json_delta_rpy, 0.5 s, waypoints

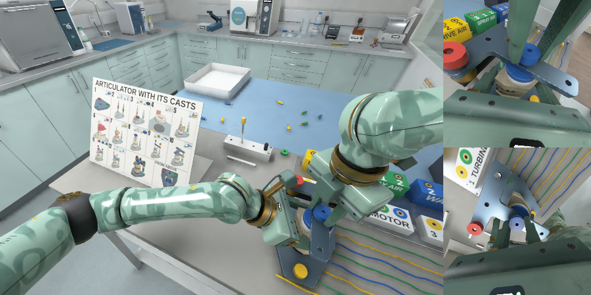R 332 -201 169, -1 0 -100, -92 -39 1, 30. L 335 -192 106, -1 -86 -51, -100 1 0, 77. Base. Head 0 42. Camera 139 0 514, 74 0 -67, 0 -100 0

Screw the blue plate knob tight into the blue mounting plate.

{"right": {"position": {"x": -0.4, "y": 0.7, "z": -0.4}, "rotation": {"roll": -0.1, "pitch": 0.1, "yaw": 0.2}, "grip": 0.37}, "left": {"position": {"x": 0.5, "y": 0.3, "z": -0.1}, "rotation": {"roll": -0.1, "pitch": 0.0, "yaw": -0.2}, "grip": 0.61}, "head": {"pan": 0.1, "tilt": 0.1}}
